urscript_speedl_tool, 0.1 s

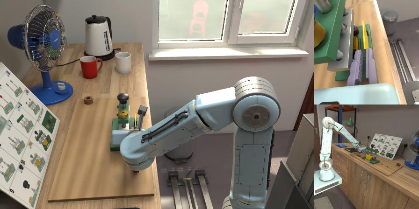R -61 587 741, -8 35 93, 100 1 9, 8. Base. Camera 664, 1 54 84, 100 -1 0

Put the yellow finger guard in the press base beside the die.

speedl(in_tool([0.015, 0.035, -0.146, -0.01, -0.09, -0.03]), a=5)
rq_move(223)
set_base([0.000, 0.000, 0.00])
